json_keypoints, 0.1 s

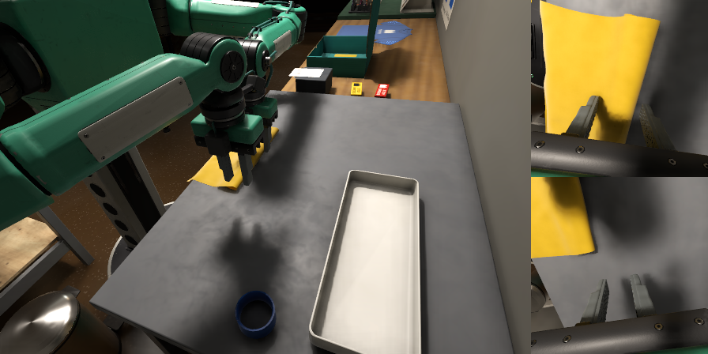R 531 -160 85, 0 0 -100, 100 0 0, 30. L 476 20 29, -6 1 -100, 100 1 -6, 55. Camera 767 -495 417, -36 67 -65, 92 39 -10
{"right": {"points": [531.5, -160.2, 204.6, 506.6, -160.3, 84.6, 556.3, -160.1, 84.6]}, "left": {"points": [483.0, 18.8, 148.3, 513.7, 20.4, 26.3, 438.5, 19.4, 30.7]}}

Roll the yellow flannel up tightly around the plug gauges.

{"right": {"points": [531.4, -159.8, 204.5, 506.5, -159.9, 84.5, 556.2, -159.7, 84.5]}, "left": {"points": [482.6, 18.8, 135.5, 508.3, 20.2, 13.8, 443.0, 19.3, 17.6]}}
